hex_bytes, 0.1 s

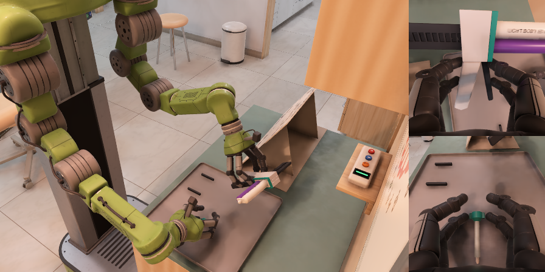R 6 805 643, 47 53 71, 84 0 -55, 28, tips 19 -21 147, 18 23 146, -18 23 147, -18 -22 146. L 143 714 711, 37 80 -48, -72 -8 -69, 34, tips 18 22 145, 18 -27 147, -18 -36 147, -18 30 145. Base. Camera 1597, 0 61 79, 100 0 0

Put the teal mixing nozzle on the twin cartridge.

800800800800800800D7E8008158008008008008007ED801800813800800800800800800800D9E800800800800800800800800800800800800800800800
